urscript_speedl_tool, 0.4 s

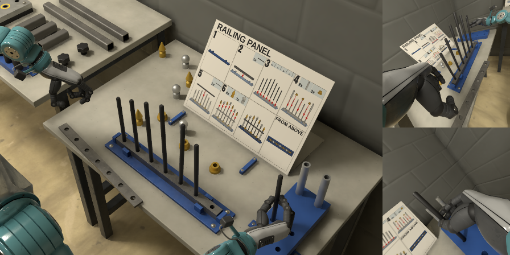R 208 997 695, 22 9 97, 97 0 -23, 6, tips 15 35 124, 25 56 125, 7 57 125. L -333 946 982, 5 97 -25, -98 0 -21, 23, tips 17 -20 107, 16 -74 108, 6 -43 74. Base. Camera 1117, 0 73 69, 100 0 0

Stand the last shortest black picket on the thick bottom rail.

speedl(in_tool([0.094, -0.025, -0.005, 0.02, 0.00, 0.00]), a=5) # right
rq_move(255) # right
set_thumb([0.000, 0.000, 0.000]) # right
set_index([0.000, 0.000, 0.000]) # right
set_middle([0.000, 0.000, 0.000]) # right
speedl(in_tool([0.000, 0.000, 0.000, 0.00, 0.00, 0.00]), a=5) # left
rq_move(193) # left
set_thumb([0.000, 0.000, 0.000]) # left
set_index([0.000, 0.000, 0.000]) # left
set_middle([0.000, 0.000, 0.000]) # left
set_base([0.000, 0.000, 0.000])
